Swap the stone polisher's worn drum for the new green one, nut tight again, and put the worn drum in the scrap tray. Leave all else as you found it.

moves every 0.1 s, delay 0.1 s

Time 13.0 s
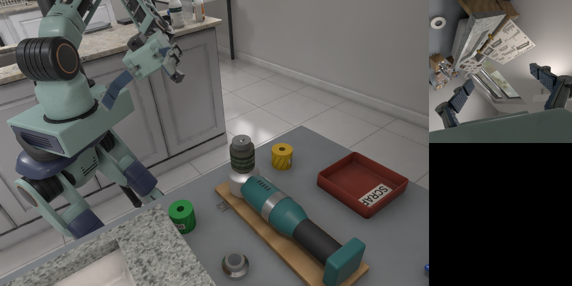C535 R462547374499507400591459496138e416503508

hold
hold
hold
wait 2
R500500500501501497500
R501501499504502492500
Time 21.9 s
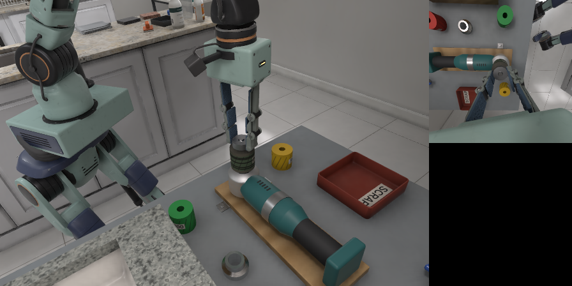C535 R508574368499600499412500548034e444473419

R500500500501444499500
R500500500501445499500
R500500500501445499500
R500500500502445499500
R501499500502444499500
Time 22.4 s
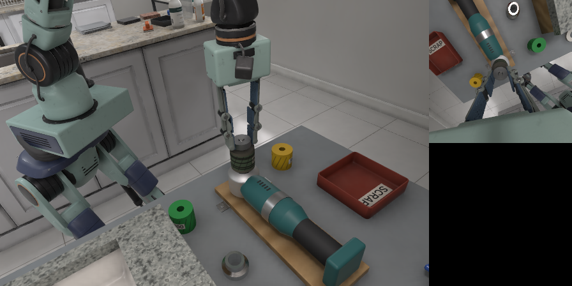C535 R508574368499600499414499448034e440472413

R501499500501444499500
R501499500501444499500
R501499500502444499500
R501499500502444499500
R501499501502445499500
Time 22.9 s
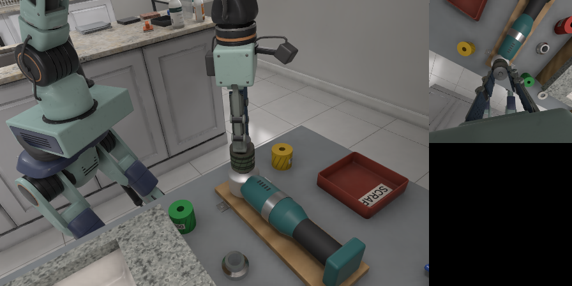C535 R508574367499600499501499400034e437472408

R501499501502444499500
R501499501502444499500
R501499501502445499500
R501499501502444499500
R501499501502444500500
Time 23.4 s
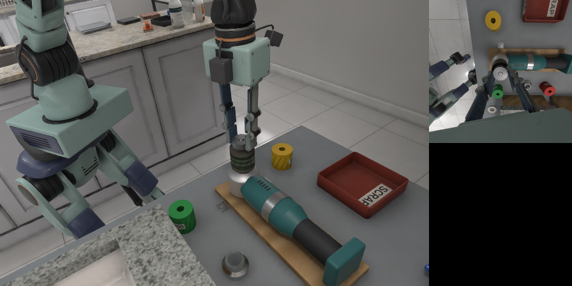C535 R508574367500600499587500450034e434472402

R501499501501444500500
R501499502501445499500
R501499502501444499500
R500499502501444499500
R500499502501447499500
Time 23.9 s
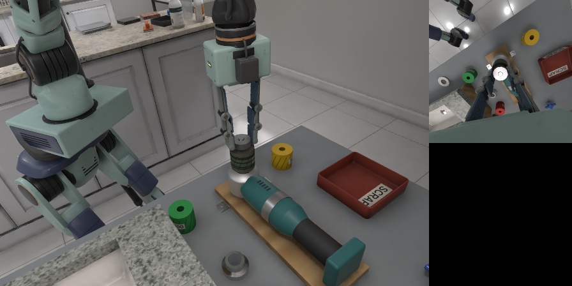C535 R508574367500600499587501549034e431473396

R500499501501457500500
R500499501501469500500
R500499501502474500500
R500499502502476500500
R500499502501481500500e493505484
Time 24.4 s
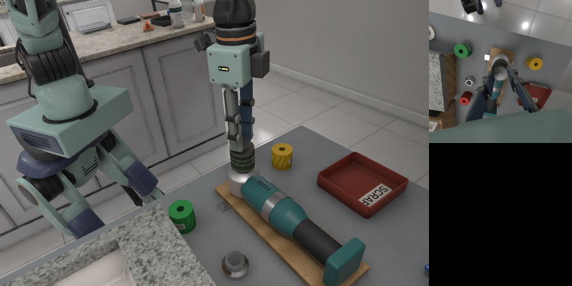C535 R508574367500600499542501591034e430474392

R500499501501490499500
hold
hold
R500500500500500500500
hold
hold
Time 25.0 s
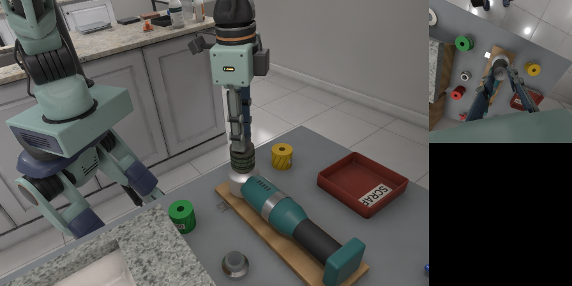C535 R508574367500600499534501594034e428475389

hold
R500499501501505500518
R500499501501512500500
R499499501500529500500
R499500500500546500500
R500500499500554501500
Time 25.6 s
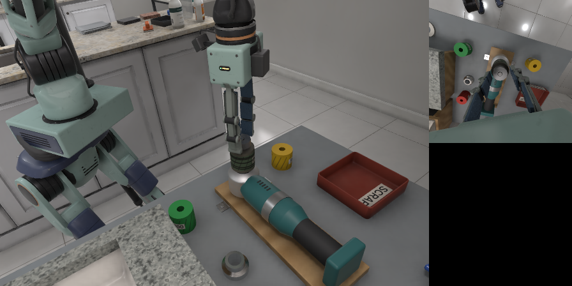C535 R508574368500600500561500579052e429474392

R500500499500555501500
R500500500500555501500
R500500501500555500500
R500500500499555500500
R500500500499556501500
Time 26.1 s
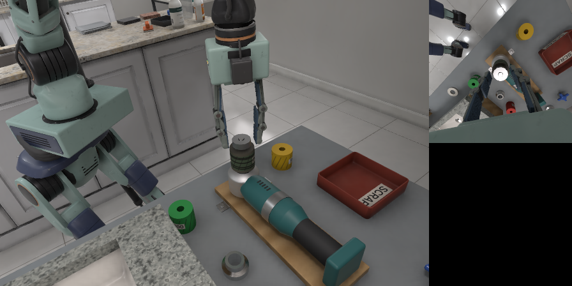C535 R508574367501600500599500489052e432472398

R500500500500556501500
R500500500500556501500
R500500500500555501500
R500500500500555501500
R500500500500556501500
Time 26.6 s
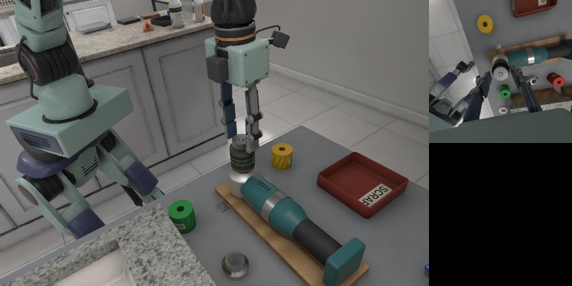C535 R508574367500600500541500409052e435472403

R500500500499555501500
R500500500499555501500
R500500500500555500500
R500500500500555500500
R500500500500555501500
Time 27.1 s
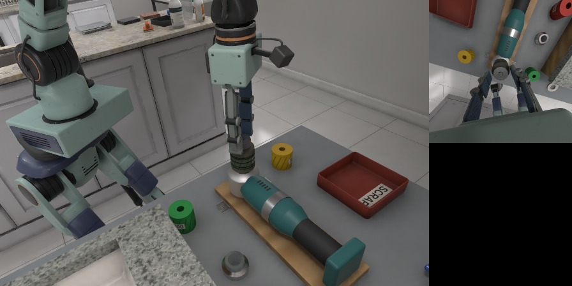C535 R508574367500600500442500418052e438471409

R500500500500555501500
R500500500499555501500
R500500500499555501500
R500501500500556501500
R500501500500555500500
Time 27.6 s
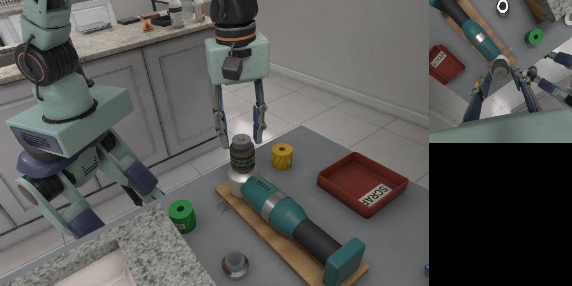C535 R508574368500600500400500508052e441472414

R500500500499555500500
R500500500499556501500
R500500500500556501500
R500500499500555501500
R500500500500555500500
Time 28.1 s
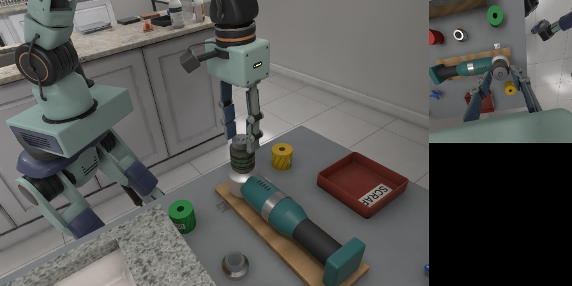C535 R508574367500600500456500590052e444473419

R500500500500555500500
R500500500500551501500
R500500500500532501500
hold
hold
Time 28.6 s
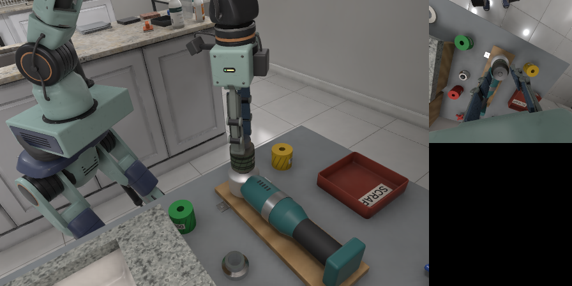C535 R508574368500600500534500594052e447474423

hold
R500501500499500500460
R500500500500500500460
R500500500500500500460
R500500500500500500460
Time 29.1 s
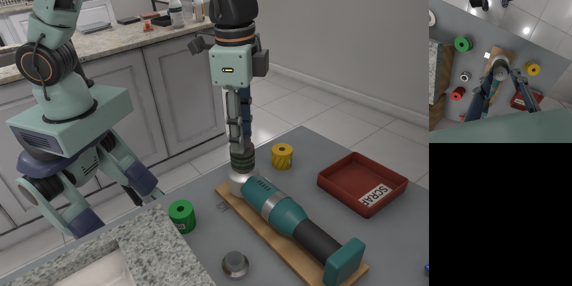C535 R508574367500600500534500594035e447474423

hold
hold
R500500500500496500500
R500500500500477500500
R500500500500455500500
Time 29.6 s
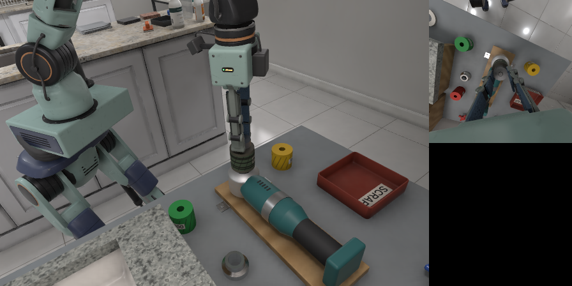C535 R508574367500600500528500596034e446474423

R500500500500446499500
R500500500500444499500
R500500500500444499500
R500500500501444499500
R500500500501444499500
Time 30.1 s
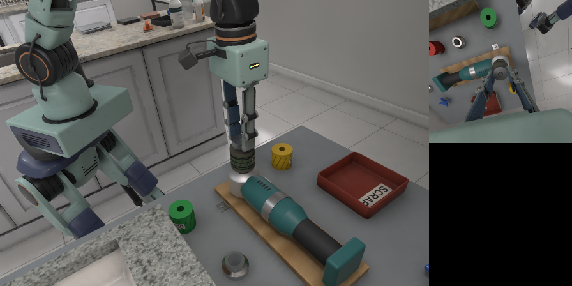C535 R508574367500600500434500575034e443472417

R500500500501444499500
R500500500501444499500
R500500500501444499500
R500500500501444499500
R500500500501444499500
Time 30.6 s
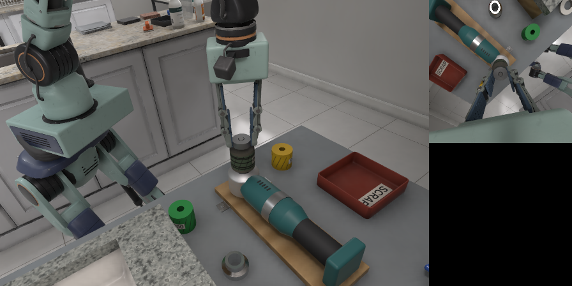C535 R508574367499600499402499480034e439472412

R500500500502444499500
R500500500502444499500
R500500500501444499500
R500500501501444499500
R500500501502444499500
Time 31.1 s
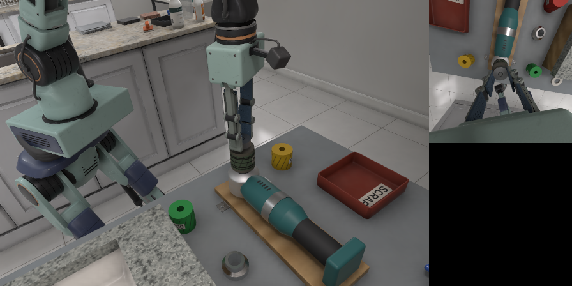C535 R508574367499600499468499405034e436471407

R500500501502444499500
R500500500502443499500
R500499500502443500500
R500499501501444500500
R500499501501444500500
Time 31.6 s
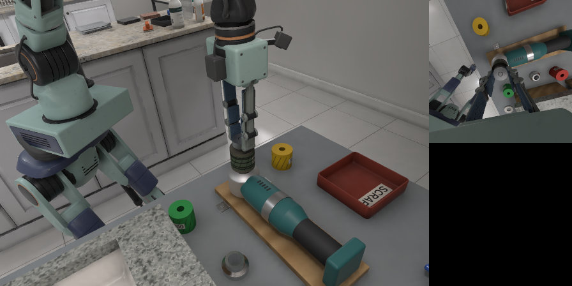C535 R508574367500600499566499425034e433471401

R500499501501444500500
R500499501501444500500
R500499501502444500500
R500499501502444500500
R500499501501444500500
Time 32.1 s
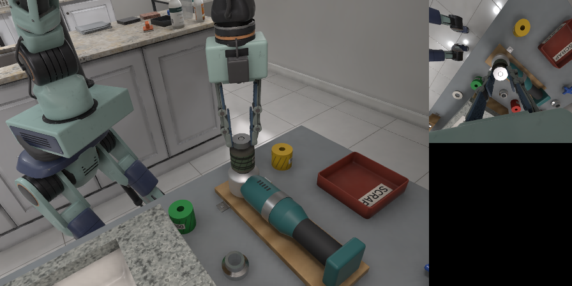C535 R508574367500600499598500519034e431473395

R500499501501444499500
R500499501501444499500
R500499501501447499500
R500499501501466499500
hold
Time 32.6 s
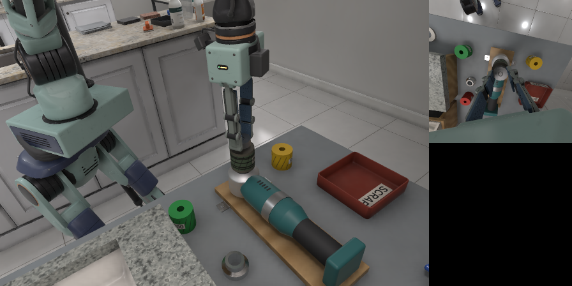C535 R508574367500600499538501593034e428475390

hold
hold
R500499501501505500518
R500499501501512500500
R500500500501529500500
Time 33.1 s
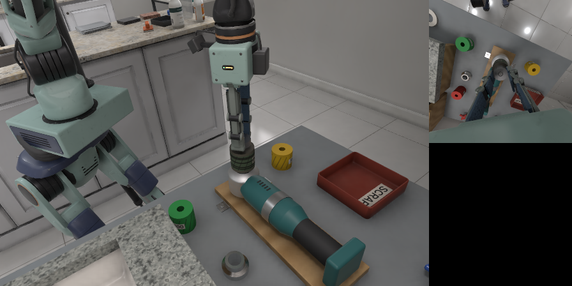C535 R508574368500600499538501592041e428475390

R500500499500546500500
R500500499500554500500
R500500500500556500500
R500501500500556501500
R500500500500555501500
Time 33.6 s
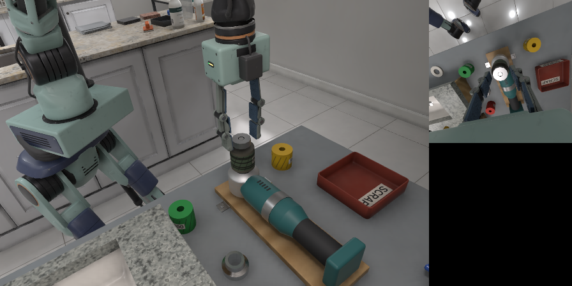C535 R508574367500600500596500529052e431473396

R500499500500555501500
R500500500499556501500
R500501500499555501500
R500500500500555501500
R500500500500555500500
